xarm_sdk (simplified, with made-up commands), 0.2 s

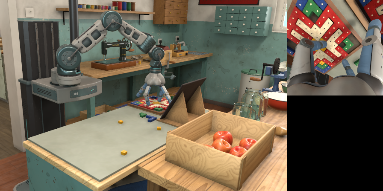R 446 301 58, 0 0 -100, -1 -100 0, 74, tips 0 -46 157, 118 0 143, 0 47 157, -115 0 145. Base. Camera 1312 -853 507, -61 74 -28, 77 64 3
arm.set_servo_cartesian([445.8, 301.0, 57.8, 179.8, 0.0, -0.8])
arm.set_gripper_position(392)
arm.move_thumb(0.0, -46.2, 157.0)
arm.move_index(118.1, 0.0, 143.4)
arm.move_middle(0.0, 46.8, 157.3)
arm.move_ring(-115.3, 0.0, 145.4)
base.move(0.0, 0.0, 0.0)

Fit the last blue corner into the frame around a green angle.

arm.set_servo_cartesian([454.1, 257.8, 65.7, 179.8, 0.0, -6.3])
arm.set_gripper_position(380)
arm.move_thumb(0.0, -46.2, 158.0)
arm.move_index(123.6, 0.0, 138.6)
arm.move_middle(0.0, 45.8, 157.3)
arm.move_ring(-124.3, 0.0, 137.8)
base.move(0.2, 0.0, 0.0)
